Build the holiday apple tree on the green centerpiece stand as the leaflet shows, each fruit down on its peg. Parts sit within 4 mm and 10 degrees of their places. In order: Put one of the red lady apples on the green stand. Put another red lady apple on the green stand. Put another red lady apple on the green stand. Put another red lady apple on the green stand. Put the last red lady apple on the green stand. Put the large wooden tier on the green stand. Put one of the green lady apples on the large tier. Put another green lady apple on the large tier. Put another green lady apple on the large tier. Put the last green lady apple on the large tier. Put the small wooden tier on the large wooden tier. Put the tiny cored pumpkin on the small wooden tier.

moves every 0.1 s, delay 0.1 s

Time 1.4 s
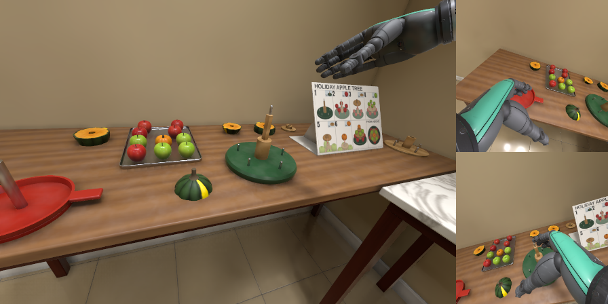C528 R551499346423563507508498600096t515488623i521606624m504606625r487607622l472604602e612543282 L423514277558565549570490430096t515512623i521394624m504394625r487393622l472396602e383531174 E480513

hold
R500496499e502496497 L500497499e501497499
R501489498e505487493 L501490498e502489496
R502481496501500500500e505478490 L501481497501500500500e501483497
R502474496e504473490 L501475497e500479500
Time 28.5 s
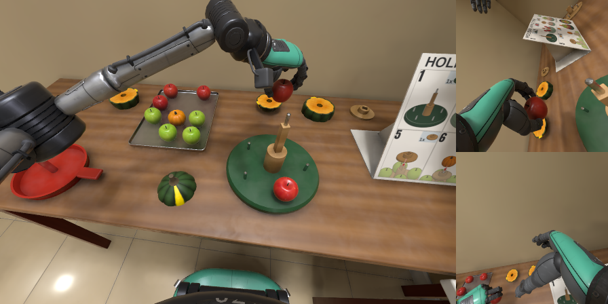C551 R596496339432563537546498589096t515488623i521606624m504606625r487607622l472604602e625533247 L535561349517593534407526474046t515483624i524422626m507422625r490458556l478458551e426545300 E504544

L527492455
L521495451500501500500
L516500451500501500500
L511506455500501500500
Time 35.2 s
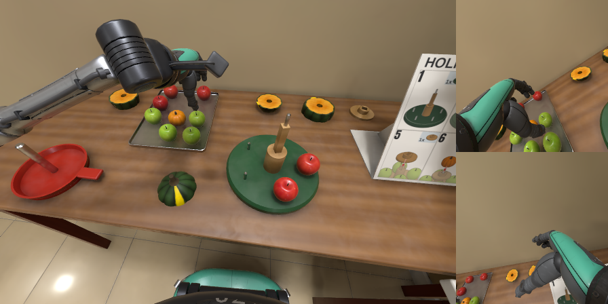C551 R596496339432563537546498589096t515488623i521606624m504606625r487607622l472604602e625533247 L478562349508594534493535406070t515496625i523410626m507410626r490459566l479461560e396550281 E504544

L460525539499479494500
L460525539499478494500
L460524539500478494500
L459523538501479494500e505506503
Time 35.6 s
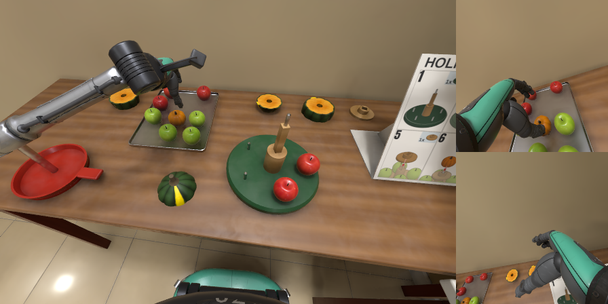C551 R596496339432563537546498589096t515488623i521606624m504606625r487607622l472604602e625533247 L461573365506594534526532409070t515496625i523410626m507410626r490459566l479461560e395554279 E504544

L459520536501479494500e506504505
L462517532501481494500
L468513527501484495500
L477509519500489497500
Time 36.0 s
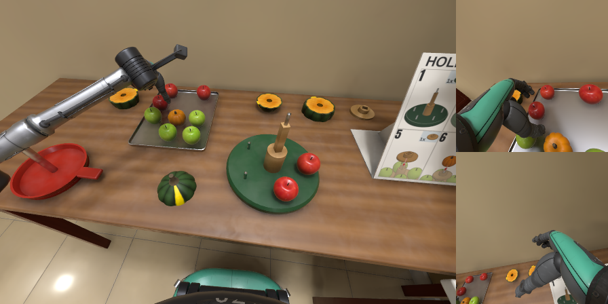C551 R596495339432563537546498589096t515488623i521606624m504606625r487607622l472604602e625533247 L443581380504593536555528422070t515496625i523410626m507410626r490459566l479461560e398556280 E504544

L485506512500493498500
L493502506501496499500
hold
hold
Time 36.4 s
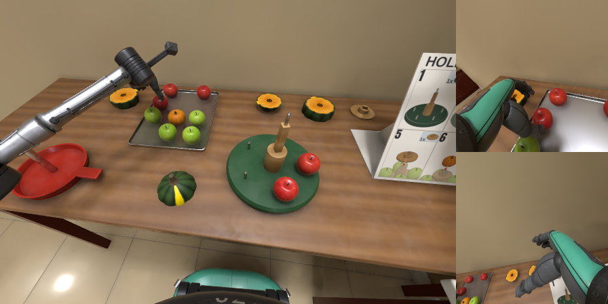C551 R596495339432563537546498589096t515488623i521606624m504606625r487607622l472604602e625533247 L436584387503593537565526429070t515496625i523410626m507410626r490459566l479461560e400557282 E504544

L501500499
hold
L501503499
L501507499
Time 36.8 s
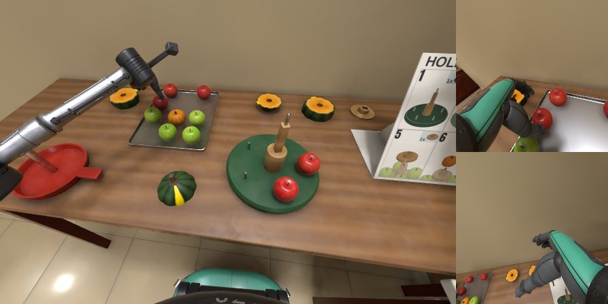C551 R596496339432563537546498589096t515488623i521606624m504606625r487607622l472604602e625533247 L436584386503593537566526429070t515496625i523410626m507410626r490459566l479461560e400558282 E504544

L502513499
L503517500
L502520500
L501520499t500498500i500501500m500503500
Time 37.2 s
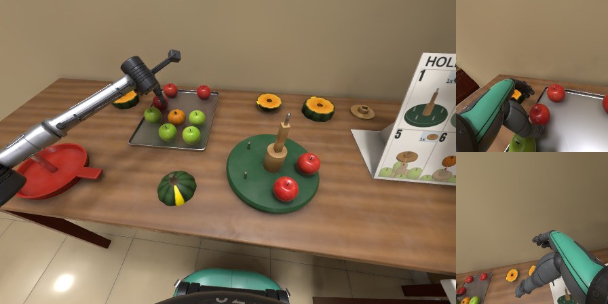C551 R596496339432563537546498589096t515488623i521606624m504606625r487607622l472604602e625533247 L437589386503593537565526429070t515496625i523410626m507410626r490459566l479461560e401560282 E504544

L500516499t500496500i500503500m500505500
L500510500t500496500e500500500
L500505500t500496500i500503500m500503500
Lt500501500i500499500m500501500
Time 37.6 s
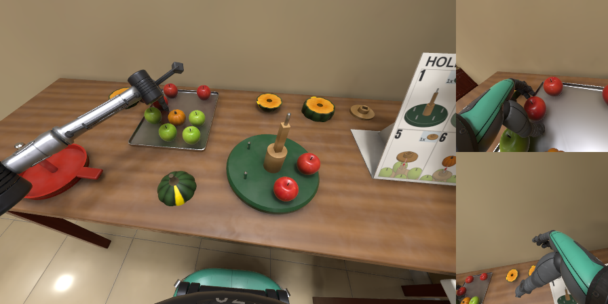C551 R596495339432563537546498589096t515488623i521606624m504606625r487607622l472604602e625533247 L437596386503593537565526429064t515493625i523413626m507415626r490459566l479461560e401561281 E504544

Lt500496500i500501500m500503499l500500499
Lt500499500l501500500
Lt500496500i500503500m500505500
Lt500496500i500504500m500505501
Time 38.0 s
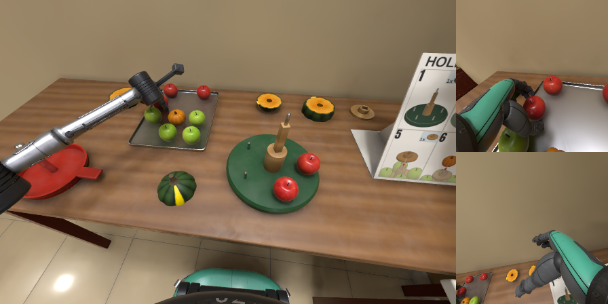C551 R596496339432563537546498589096t515488623i521606624m504606625r487607622l472604602e625533247 L437597386503593537565527429059t515490625i523414626m507418625r490459566l479461559e401561281 E504544

Lt500496500m500505500
Lt500496500i500504500m500505500
Lt500501500i501504500m500501500
Li501505500
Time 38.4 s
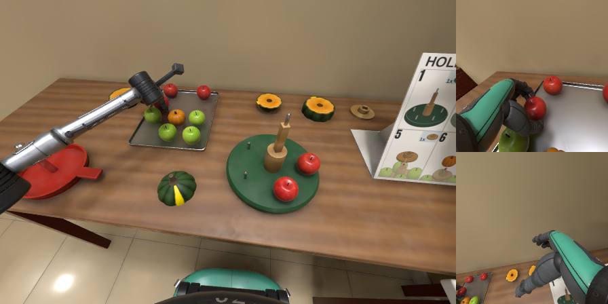C551 R596496339432563537546498589096t515488623i521606624m504606625r487607622l472604602e625533247 L437597386503593537565527429051t515487625i523419626m507422626r490459566l479461559e401561281 E504544

Li500505500
Li500506500
Lt500498500i500501500m500502500
Lt500492499i499503499m500504499r500500499l500500499
Lt501486499i499505499m500506499r500500497l500500498
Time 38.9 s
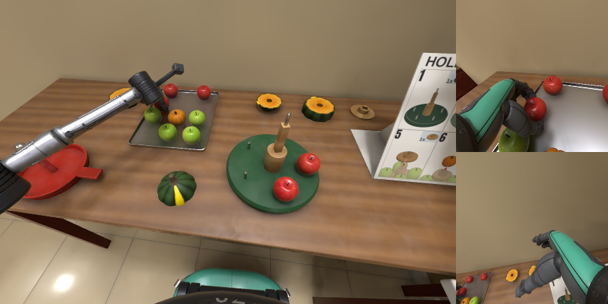C551 R596496339432563537546498589096t515488623i521606624m504606625r487607622l472604602e625533247 L437597386503593537565527429050t515488625i524423626m507423626r490459566l479461559e401561281 E504544

Lt501484498i499507499m499507498l500500497
Lt501486498r500500497
Lt501485498i499509499m500509498r500500497l501499497
Lm500508498r500500497
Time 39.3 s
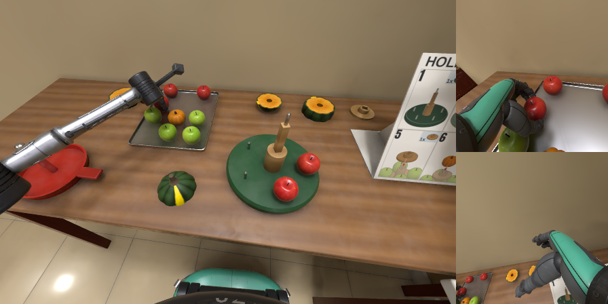C551 R596496339432563537546498589096t515488623i521606624m504606625r487607622l472604602e625533247 L437597386503593537565527429047t515486624i524424626m506424625r490460562l479461556e401561281 E504544

Lt500485498r500500497l501499498
Lr500499497l500500498
L501495499
L502490499500501500500r500499498l500499498
L506483497500504500500
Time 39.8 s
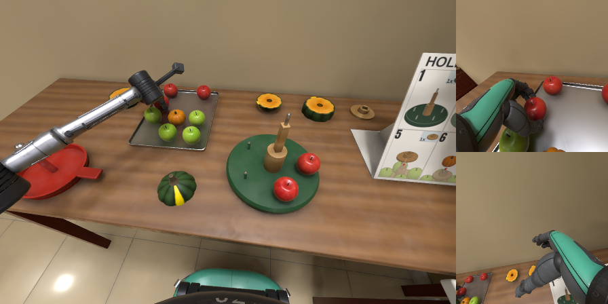C551 R596496339432563537546498589096t515488623i521606624m504606625r487607622l472604602e625533247 L437596386503593537565526429047t515486624i523424626m506424625r490459558l479460553e401561281 E504544

L512478493500508500500r499499498l500499499
L521475488500513500500
L529474485500517500500
L536477482500520500500
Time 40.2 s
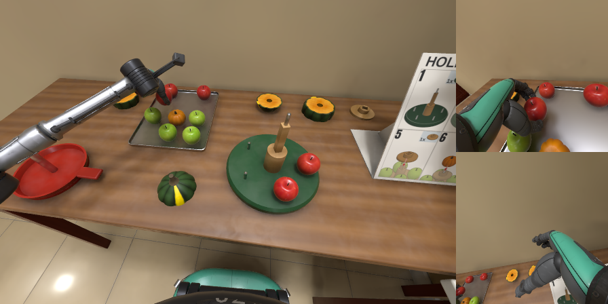C551 R596495339432563537546498589096t515488623i521606624m504606625r487607622l472604602e625533247 L444587382508593537554527420047t515486624i523424626m506424625r490458556l478459551e399559280 E504544

L541481479500523500500e493492497
L543485478500524500500e494492498
L544487478500524500500
L545490477499525500500
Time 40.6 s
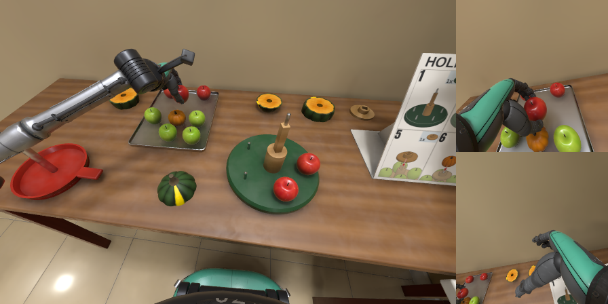C551 R596496339432563537546498589096t515488623i521606624m504606625r487607622l472604602e625533247 L462579374519593532525527407047t515486624i523424626m506424625r490458556l478459551e396556279 E504544

L546493477499525499500
L546495477500525499500
L547498477500524499500
L547500478500524499500e509500509
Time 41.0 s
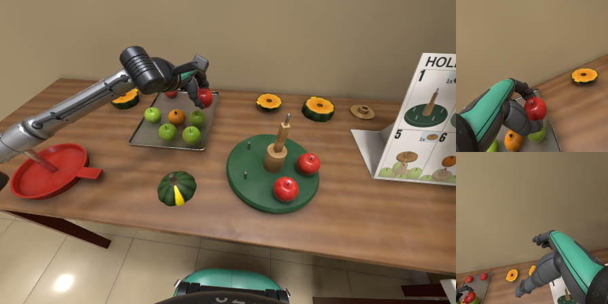C551 R596496339432563537546498589096t515488623i521606624m504606625r487607622l472604602e625533247 L482576364529593523490527404047t515486624i523424626m506424625r490458556l478459551e397556280 E504544

L547502478500525499500e511499510
L546503478500525500500
L546503478500524500500
L546505478500524499500
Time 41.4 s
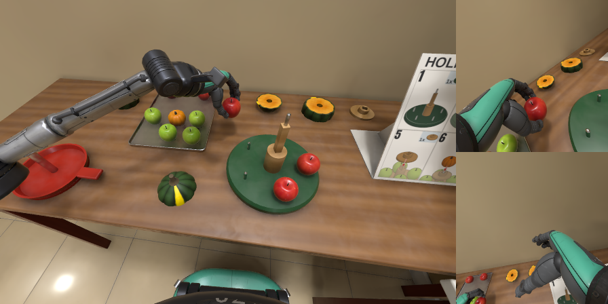C551 R596496339432563537546498589096t515488623i521606624m504606625r487607622l472604602e625533247 L503578354535593510456526414047t515486624i523424626m506424625r490458556l478459551e402556285 E504544

L547505478500524499500
L547505478500524499500
L545505479500523500500
L540505481500521500500
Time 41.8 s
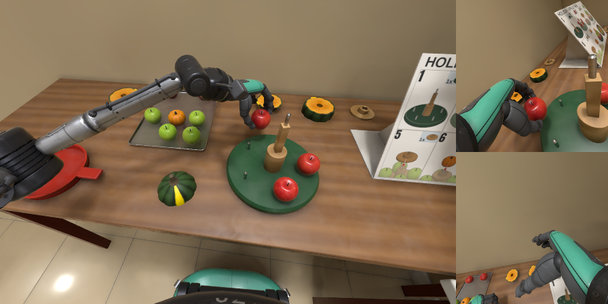C551 R596496339432563537546498589096t515488623i521606624m504606625r487607622l472604602e625533247 L523580344537593497429526435047t515486624i523424626m506424625r490458556l478459551e413558291 E504544

L534503484500517499500
L524502489500512499500e519499507
L515501493500508500500
L506500496
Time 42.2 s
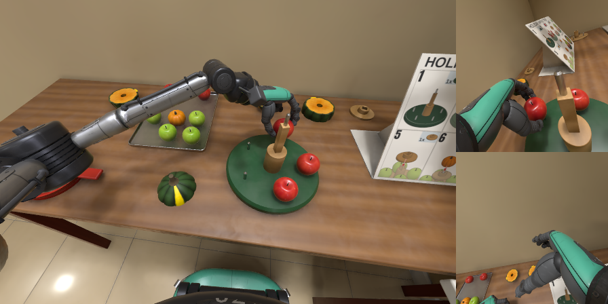C551 R596496339432563537546498589096t515488623i521606624m504606625r487607622l472604602e625533247 L536582338535593489416526453047t515486624i523424626m506424625r490458556l478459551e424559295 E504544

hold
L500499500500500499500
hold
hold
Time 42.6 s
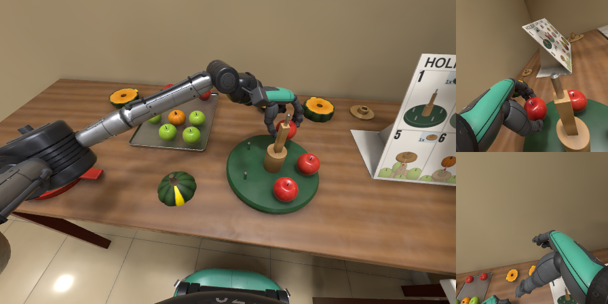C551 R596496339432563537546498589096t515488623i521606624m504606625r487607622l472604602e625533247 L537582337536593488415527455047t515486624i523424626m506424625r490458556l478459551e425559296 E504544

hold
L500501500
L501503501
L501504501
L501504501
L501505500
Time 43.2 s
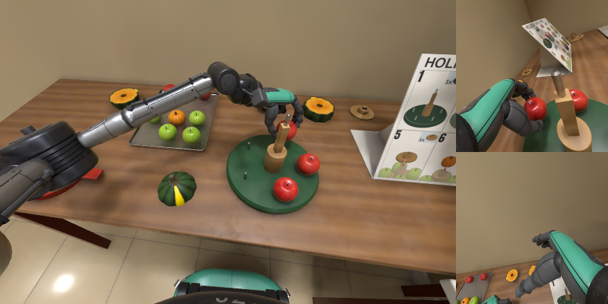C551 R596496339432563537546498589096t515488623i521606624m504606625r487607622l472604602e625533247 L538583338536593488415527455047t515486624i523424626m506424625r490458556l478459551e426559296 E504544

L501505500
L500505500
L500505500
L500505500
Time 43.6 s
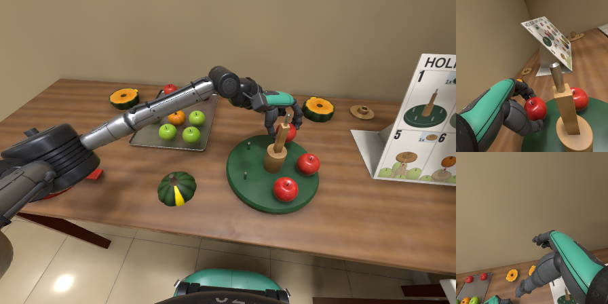C551 R596496339432563537546498589096t515488623i521606624m504606625r487607622l472604602e625533247 L538585338536593488415527455047t515486624i523424626m506424625r490458556l478459551e426560295 E504544

L500505500
L500505499
L500505499
L499505500
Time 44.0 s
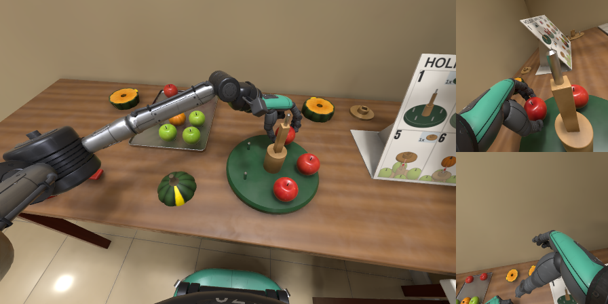C551 R596496340432563537546498589096t515488623i521606624m504606625r487607622l472604602e625533247 L538588338536593488415527455047t515486624i523424626m506424625r490458556l478459551e426561295 E504544

L499506500
L500506500
L500505500
L500504500
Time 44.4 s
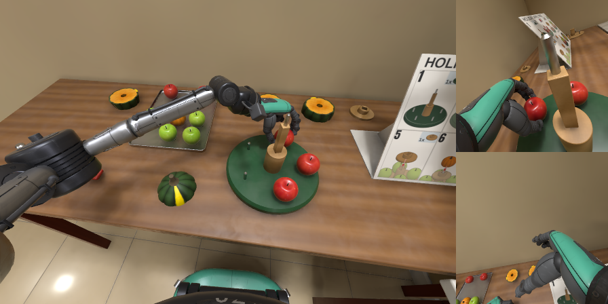C551 R596496340432563537546498589096t515488623i521606624m504606625r487607622l472604602e625533247 L538591338536593488415527455047t515486624i523424626m506424625r490458556l478459551e426562294 E504544

L500503500
L500502499
hold
hold
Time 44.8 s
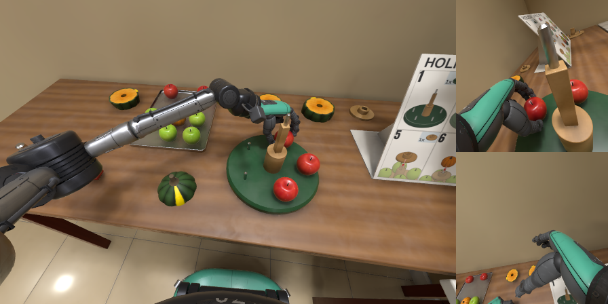C551 R596496340432563537546498589096t515488623i521606624m504606625r487607622l472604602e625533247 L538592338536593488415527455047t515486624i523424626m506424625r490458556l478459551e427563294 E504544

L500500500t500489499i500507499m500505499
L500499500t500496500i500502500m500502500
Lt500501500i500499500m500499500
L500499499t500501500i500498500m500499500
L500498499t500501500i500498500m500498500
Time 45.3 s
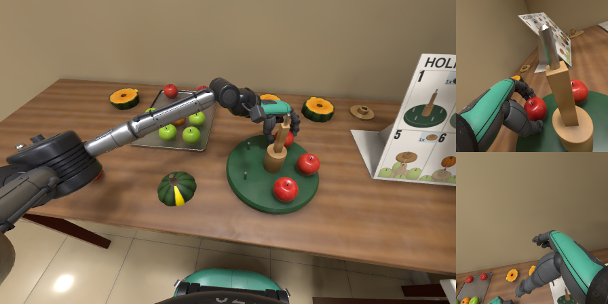C551 R596496340432563537546498589096t515488623i521606624m504606625r487607622l472604602e625533247 L538592338536593488415527455049t515487625i524424626m506423626r490458556l478459551e427563294 E504544

L500497500t500502500i500498500m500498500
L499494501t500505500i500493500m500494500r500501501l500500501
L498490501500499500500t500502500i500496500m500496500r500502503l500501503
L495487505500496500500t500506500i500493500m500493500r500501506l500501503
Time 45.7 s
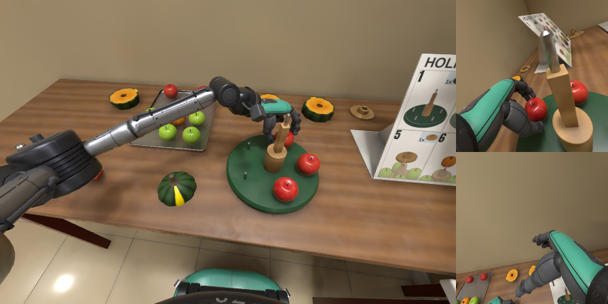C551 R596496339432563537546498589096t515488623i521606624m504606625r487607622l472604602e625533247 L538590338536593488415527455055t515490625i524420626m506420626r490458557l478459552e426563294 E504544

L490487509500492500500i500493500m500493500
L483488515499486499500r500500502l501502503
L478490521499482499500r500500502l501502503
L473494525499479499500r500500502l501501503
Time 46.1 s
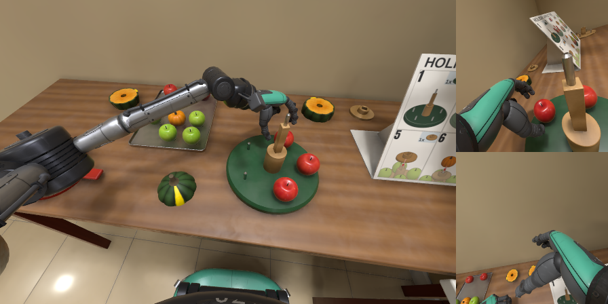C551 R596496339432563537546498589096t515488623i521606624m504606625r487607622l472604602e625533247 L534585342537592492421527444069t515495625i524411626m506412626r490459562l478461555e423560294 E504544

L471497527499477498500r500500502
L470499528499476498500r500500502e485500494
L470499528499476498500r500500502l500500501
L471499528499476498500
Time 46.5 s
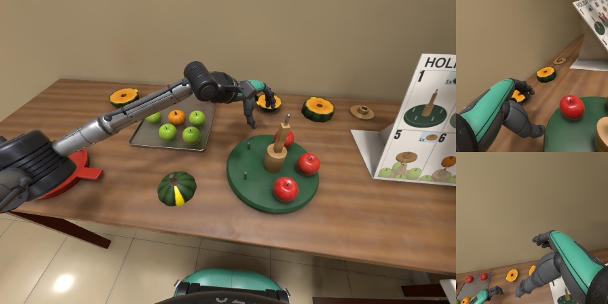C551 R596496339432563537546498589096t515488623i521606624m504606625r487607622l472604602e625533247 L522583354541591504445528421070t515496625i524410626m506411626r490460565l479462558e416560291 E504544

L471500528499476498500l500499501
L471501528499476499500
L471501528499476499500
L472500528499476498500
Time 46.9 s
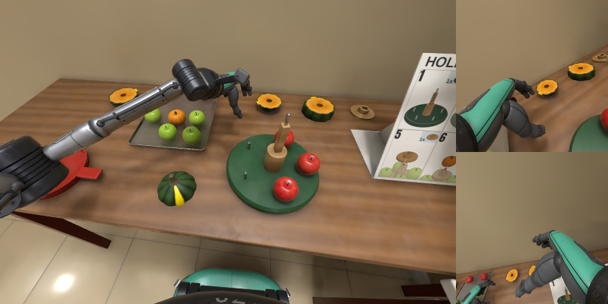C551 R596496339432563537546498589096t515488623i521606624m504606625r487607622l472604602e625533247 L509583366540590517477527407071t515496625i524410626m506411626r490459566l478461559e414562289 E504544

L472501528499476498500
L472502528500475499500e509501504
L473502528500475499500
L473502529499476498500
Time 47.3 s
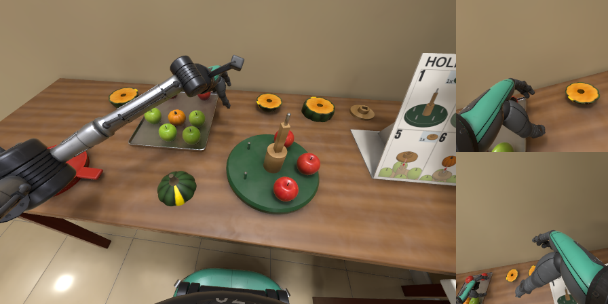C551 R596496339432563537546498589096t515488623i521606624m504606625r487607622l472604602e625533247 L496583379534589529512527404071t515496625i524410626m506411626r490459566l478461559e416564290 E504544

L473502529499476498500
L473502529499476499500
L474503528500476499500
L478503525500479499500
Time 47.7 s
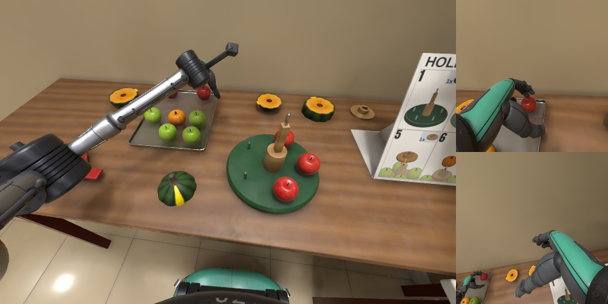C551 R596496339432563537546498589096t515488623i521606624m504606625r487607622l472604602e625533247 L484584392525589539545525414071t515496625i524410626m506411626r490459566l478461559e423563293 E504544

L482502521500483499500
L487501514500487499500
L492502508500492500500e509493505
L496500504500496500500e504495503
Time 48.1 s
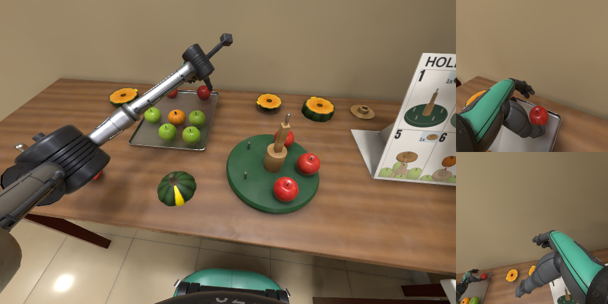C551 R596496339432563537546498589096t515488623i521606624m504606625r487607622l472604602e625533247 L475585401516588544567523429071t515496625i524410626m506411626r490459566l478461559e431562296 E504544

hold
hold
L500500500
hold
hold
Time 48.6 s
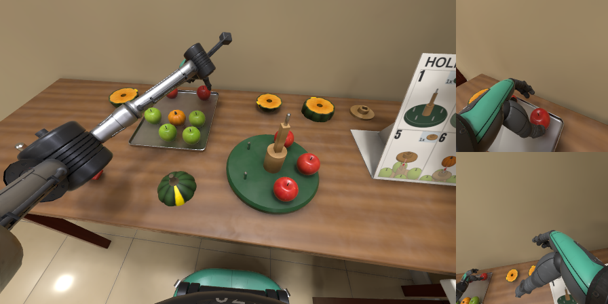C551 R596496339432563537546498589096t515488623i521606624m504606625r487607622l472604602e625533247 L474585402514588545569523432071t515496625i524410626m506411626r490459566l478461559e432561297 E504544

L501503500
L502507500
L502513500
L502517500
L502520499
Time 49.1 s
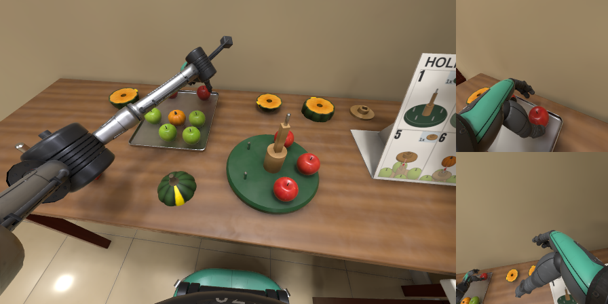C551 R596496339432563537546498589096t515488623i521606624m504606625r487607622l472604602e625533247 L474588402514588545569523432071t515496625i524410626m506411626r490459566l478461559e432562296 E504544

L502519499t500498500i500501500m500503500
L501515499t500496500i500503500m500505500
L500510500
L499505500t500496500i500503500
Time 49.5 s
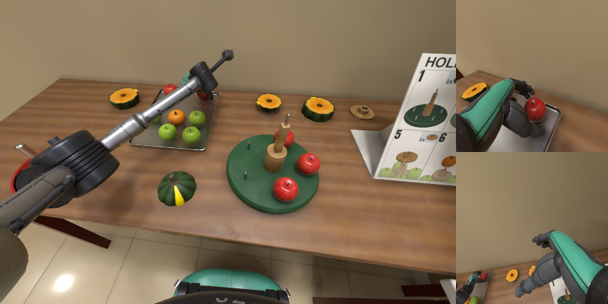C551 R596496339432563537546498589096t515488623i521606624m504606625r487607622l472604602e625533247 L475596402514588545569523432067t515494625i524412626m506414626r490459566l478461559e434564295 E504544

Li500503500
Lt500497500i500500499m500502500
Lt501493500i500502500m500505499r500500498l500500498
Lt500497500i500503500m500505500r500501500l501500500
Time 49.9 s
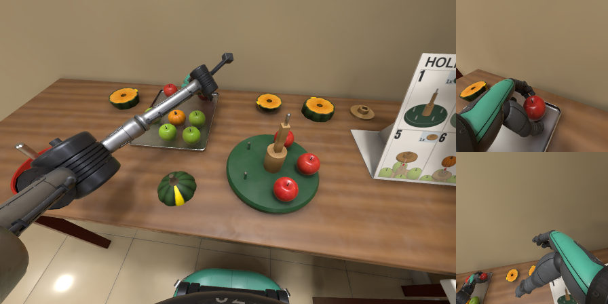C551 R596496339432563537546498589096t515488623i521606624m504606625r487607622l472604602e625533247 L475597402514588545569523432059t515490625i524415625m506417626r490459566l478461559e434565295 E504544

Lt500496500i500505500m500505500r500500501
Lt500496500i500505500m500505500r500500501l500500501
Li500505500m501500500
Lt500501500i500505500
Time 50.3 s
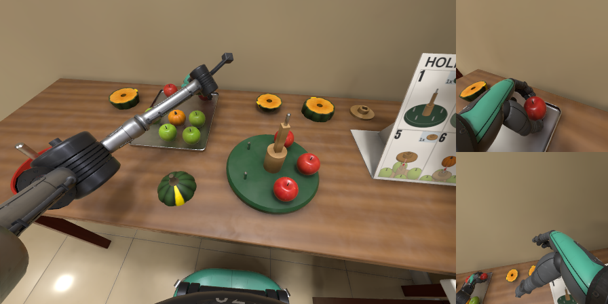C551 R596496339432563537546498589096t515488623i521606624m504606625r487607622l472604602e625533247 L475597402514588545569523432050t515486625i524420625m506422625r490460566l479461559e434565295 E504544

L500500500i500502500
Lt500494499m500504499r500500499
Lt501487499i499504500m499506499r500500497l501500498
Lt501484497i499506499m499508498
Lt501485498i499507499r500500497l501499497
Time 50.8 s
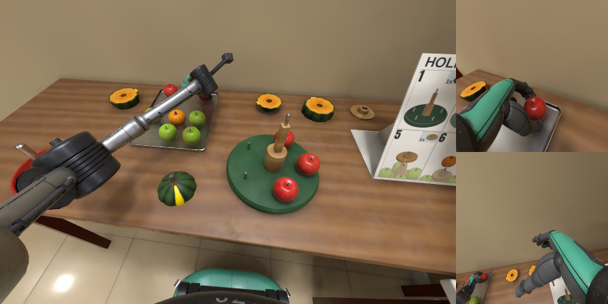C551 R596496339432563537546498589096t515488623i521606624m504606625r487607622l472604602e625533247 L475597402514588545569523432048t515485624i524422626m506422625r490460565l479461559e434565295 E504544

Lt501485498i499508499m500509499r500500497
Lr500500497l501500498
Lt500485498r500500497l500500498
hold
L500499500r500499497l500500498
L500495499
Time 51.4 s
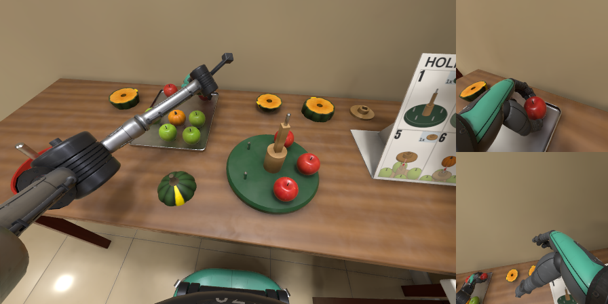C551 R596496339432563537546498589096t515488623i521606624m504606625r487607622l472604602e625533247 L475597402514588545569524432046t515484624i524423625m506423626r490460560l479460554e434565295 E504544

L501491498r500499498l500499498
L503486493500501500500
L507483486500502500500e490497499
L512483477500504500500m500507498r500499499l500499499e486500497
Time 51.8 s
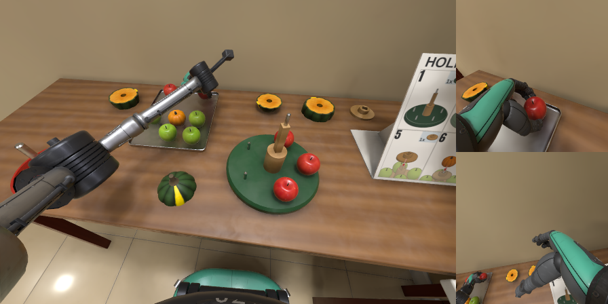C551 R596496339432563537546498589096t515488623i521606624m504606625r487607622l472604602e625533247 L476594401514588545569524431046t515484624i523423625m506423626r490459557l478459552e433565295 E504544

L516484469500506500500e485504495
L520487461499507500500e485507492
L523489456499508500500r499499499e487507492
L524491454500508500500e489507492
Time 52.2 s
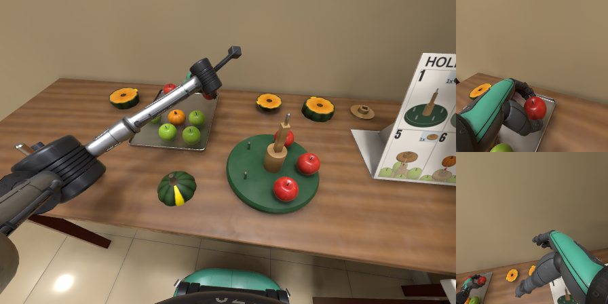C551 R596496339432563537546498589096t515488623i521606624m504606625r487607622l472604602e625533247 L482588388518588543563524426046t515484624i523423625m506423626r490458556l478458551e426566293 E504544

L525493453500508500500e491507493
L525492454499508500500
L525493454499508500500
L525493453500508500500
